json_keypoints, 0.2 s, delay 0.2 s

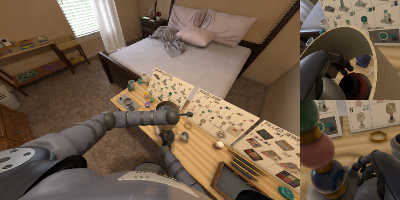R 440 -62 40, 57 40 -71, 58 -82 0, 34, tips 17 13 124, 16 81 125, 6 43 74, -10 41 65, -21 39 59. L 466 -44 241, 0 -2 -100, -97 -25 0, 65, tips 15 -7 124, 23 -87 125, 6 -87 126, -10 -40 66, -21 -39 59. Base. Camera 122 12 857, 60 10 -79, 16 -99 0
{"right": {"points": [371.3, -110.4, 125.7, 424.4, -40.0, 39.9, 455.6, -84.4, 40.1], "thumb": [17.1, 12.9, 123.9], "index": [16.2, 81.0, 125.0], "middle": [6.1, 43.4, 73.5], "ring": [-9.6, 40.7, 64.7], "little": [-21.3, 39.0, 58.8]}, "left": {"points": [465.9, -42.2, 361.4, 425.3, -54.8, 241.4, 507.3, -33.3, 241.4], "thumb": [15.4, -7.0, 124.3], "index": [23.4, -86.7, 125.4], "middle": [6.1, -86.8, 125.6], "ring": [-10.0, -40.2, 66.2], "little": [-21.1, -39.1, 59.2]}, "base": [0.0, 0.0, 0.000]}

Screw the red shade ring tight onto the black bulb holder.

{"right": {"points": [371.3, -110.9, 122.2, 422.7, -39.1, 36.0, 455.9, -86.3, 35.8], "thumb": [15.3, 10.4, 123.9], "index": [15.2, 83.0, 125.2], "middle": [6.1, 43.5, 73.2], "ring": [-9.6, 40.5, 63.8], "little": [-21.0, 39.0, 58.9]}, "left": {"points": [466.2, -44.3, 360.4, 437.5, -68.4, 240.4, 493.8, -19.3, 240.4], "thumb": [15.0, -11.9, 124.4], "index": [23.5, -81.3, 125.5], "middle": [6.1, -80.2, 125.6], "ring": [-10.0, -40.2, 65.2], "little": [-20.8, -39.1, 59.3]}}
